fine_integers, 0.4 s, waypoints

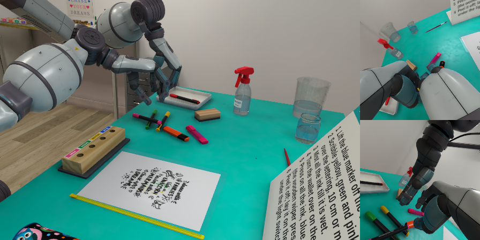R 613 362 120, 35 16 -92, 84 39 39, 26, tips 21 33 153, 34 79 154, 10 79 155. L 594 425 127, -31 -14 -94, -85 -40 34, 0, tips 22 -49 152, 33 -68 154, 9 -68 153. Base. Camera 984 -428 450, -30 85 -43, 93 35 4
61291,36241,12014,15493,24333,4872,2607,2109,3274,15345,3400,7905,15411,952,7938,15459,59429,42538,12656,23969,-15167,-2776,0,2208,-4860,15221,3318,-6815,15373,855,-6827,15329,0,0,0

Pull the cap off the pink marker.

61323,36245,12031,15493,24332,4872,2373,2109,3574,15345,3399,7934,15410,950,7975,15457,59446,42559,12632,23969,-15167,-2776,0,2149,-4798,15339,3404,-6584,15463,940,-6623,15470,1,0,0
